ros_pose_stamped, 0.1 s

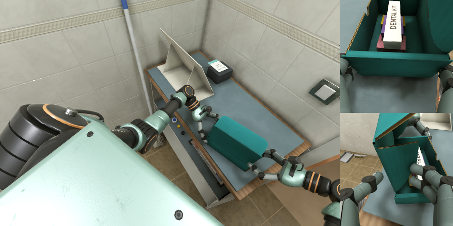R 465 -92 135, 7 86 -50, 100 -8 0, 42, tips 0 -30 145, 12 30 147, -12 29 146. L 537 101 47, -6 -84 -54, -100 7 0, 126, tips 0 73 145, 12 -71 146, -12 -69 146. Base. Head 38 54. Camera 112 44 711, 46 36 -81, 61 -79 0
right_pose: {position: {x: 0.4654, y: -0.0922, z: 0.1353}, orientation: {x: -0.635, y: -0.588, z: -0.367, w: 0.341}}
right_gripper: {position: 0.0425}
right_thumb: {thumb_x: 0.0000, thumb_y: -0.0300, thumb_z: 0.1455}
right_index: {index_x: 0.0115, index_y: 0.0301, index_z: 0.1467}
right_middle: {middle_x: -0.0115, middle_y: 0.0289, middle_z: 0.1464}
left_pose: {position: {x: 0.5373, y: 0.1008, z: 0.0470}, orientation: {x: 0.597, y: -0.642, z: 0.326, w: 0.353}}
left_gripper: {position: 0.1259}
left_thumb: {thumb_x: 0.0000, thumb_y: 0.0732, thumb_z: 0.1450}
left_index: {index_x: 0.0115, index_y: -0.0707, index_z: 0.1459}
left_middle: {middle_x: -0.0115, middle_y: -0.0688, middle_z: 0.1458}
base: {forward: 0.0000, left: 0.0000, turn_left: 0.000}
head: {pan: 0.662, tilt: 0.943}

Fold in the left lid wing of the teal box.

right_pose: {position: {x: 0.4651, y: -0.0816, z: 0.1384}, orientation: {x: -0.627, y: -0.584, z: -0.376, w: 0.352}}
right_gripper: {position: 0.0433}
right_thumb: {thumb_x: 0.0000, thumb_y: -0.0303, thumb_z: 0.1455}
right_index: {index_x: 0.0115, index_y: 0.0320, index_z: 0.1477}
right_middle: {middle_x: -0.0115, middle_y: 0.0288, middle_z: 0.1471}
left_pose: {position: {x: 0.5376, y: 0.1004, z: 0.0468}, orientation: {x: 0.598, y: -0.644, z: 0.324, w: 0.350}}
left_gripper: {position: 0.1109}
left_thumb: {thumb_x: 0.0000, thumb_y: 0.0346, thumb_z: 0.1510}
left_index: {index_x: 0.0115, index_y: -0.0441, index_z: 0.1518}
left_middle: {middle_x: -0.0115, middle_y: -0.0339, middle_z: 0.1485}
base: {forward: -0.0001, left: 0.0000, turn_left: 0.000}
